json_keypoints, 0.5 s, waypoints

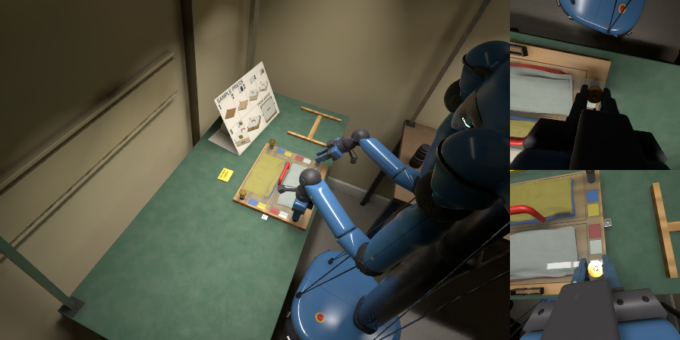R 436 -277 53, 58 13 -80, 22 -97 0, 28. L 384 63 46, 0 1 -100, -14 99 1, 27. Base. Camera 265 769 1069, 28 -59 -75, -85 -52 9
{"right": {"points": [366.4, -293.0, 149.2, 430.6, -253.6, 52.7, 441.3, -300.1, 52.6]}, "left": {"points": [384.0, 62.0, 165.5, 381.2, 86.4, 45.7, 387.7, 39.4, 45.4]}, "base": [0.0, 0.0, 0.000]}

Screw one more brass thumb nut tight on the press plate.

{"right": {"points": [365.1, -293.1, 149.5, 432.9, -267.1, 53.4, 437.4, -286.6, 53.4]}, "left": {"points": [384.2, 62.1, 165.8, 380.2, 94.4, 46.0, 389.0, 31.6, 45.6]}, "base": [0.2, -0.1, 0.000]}
